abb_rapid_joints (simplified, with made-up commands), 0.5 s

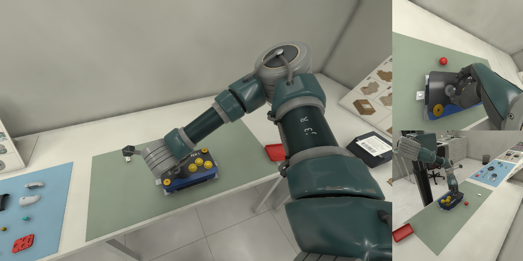R joints 103 27 -125 122 -125 84 -45, 470 -74 86, 0 0 -100, 84 -54 0, 29, tips 15 25 124, 24 69 126, 6 69 125, -10 40 66, -22 39 59. Torso joints 691. Base. Head -20 46. Camera 130 -30 611, 65 -24 -72, -34 -94 0
MoveAbsJ [102.5,27.0,-124.6,121.7,-125.2,84.1,-45.2], v10, fine, tool0;
g_MoveTo 29.2;
Set_thumb [15.0,24.7,124.3];
Set_index [23.6,68.8,125.5];
Set_middle [6.1,69.1,125.1];
Set_ring [-10.2,40.4,66.0];
Set_little [-21.7,39.0,59.5];
Set_torso [690.7];
Set_base [0.0,0.0,0.0];
Set_head [-20.1,45.8];

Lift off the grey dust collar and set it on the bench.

MoveAbsJ [100.3,26.4,-125.9,120.7,-127.7,83.3,-44.3], v40, fine, tool0;
g_MoveTo 19.1;
Set_thumb [15.0,29.7,124.3];
Set_index [23.6,63.8,125.5];
Set_middle [6.1,64.1,125.1];
Set_ring [-10.3,40.7,65.2];
Set_little [-21.4,39.1,59.6];
